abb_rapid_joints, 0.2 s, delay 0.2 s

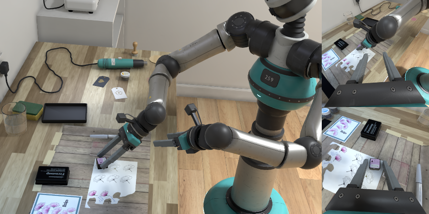R joints 49 36 -62 86 14 -74 -103, 579 -240 25, 64 -32 -69, -45 -89 0, 44. L joints 57 21 -48 79 94 -71 130, 476 -77 158, -1 -82 -57, -100 1 0, 45. Torso joints 166. Camera 1253 624 983, -60 -57 -56, -72 69 8
T_ROB_R: MoveAbsJ [49.3,36.0,-62.4,86.3,13.9,-74.4,-103.4], vmax, fine, tool0;
T_ROB_R: g_MoveTo 44.5;
T_ROB_L: MoveAbsJ [57.1,20.6,-48.2,78.9,93.9,-71.2,129.7], vmax, fine, tool0;
T_ROB_L: g_MoveTo 45.0;
Set_torso [166.0];

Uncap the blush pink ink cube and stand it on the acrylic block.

T_ROB_R: MoveAbsJ [49.3,36.1,-62.4,86.4,13.9,-74.4,-103.5], vmax, fine, tool0;
T_ROB_R: g_MoveTo 6.3;
